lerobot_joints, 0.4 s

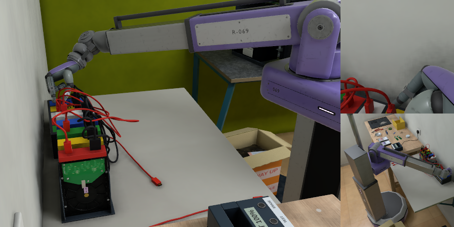R joints 63 78 267 58 -78 -50, 546 -553 110, 26 57 -78, 96 -26 13, 0, tips 16 37 121, 16 63 122, 7 32 71, -8 29 64, -17 31 57. Torso joints 705. Base. Camera 914 566 604, -52 -74 -43, -82 57 2
{"j1.pos": 62.6, "j2.pos": 77.5, "j3.pos": 266.8, "j4.pos": 58.4, "j5.pos": -77.7, "j6.pos": -50.2, "grip.pos": 0, "thumb_x.pos": 16.4, "thumb_y.pos": 37.3, "thumb_z.pos": 121.3, "index_x.pos": 15.7, "index_y.pos": 62.8, "index_z.pos": 122.3, "middle_x.pos": 7.1, "middle_y.pos": 32.4, "middle_z.pos": 70.8, "ring_x.pos": -8.0, "ring_y.pos": 28.6, "ring_z.pos": 64.3, "little_x.pos": -17.0, "little_y.pos": 30.5, "little_z.pos": 56.7, "t1.pos": 704.7, "forward.pos": 0.0, "left.pos": 0.0, "turn_left.pos": 0.0}

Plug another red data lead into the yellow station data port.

{"j1.pos": 62.4, "j2.pos": 77.5, "j3.pos": 261.0, "j4.pos": 56.7, "j5.pos": -75.3, "j6.pos": -52.1, "grip.pos": 0, "thumb_x.pos": 16.2, "thumb_y.pos": 47.8, "thumb_z.pos": 118.4, "index_x.pos": 17.2, "index_y.pos": 52.2, "index_z.pos": 120.2, "middle_x.pos": 7.1, "middle_y.pos": 32.4, "middle_z.pos": 70.9, "ring_x.pos": -7.7, "ring_y.pos": 28.9, "ring_z.pos": 62.5, "little_x.pos": -17.0, "little_y.pos": 30.5, "little_z.pos": 58.7, "t1.pos": 704.6, "forward.pos": -0.2, "left.pos": 0.2, "turn_left.pos": 0.0}
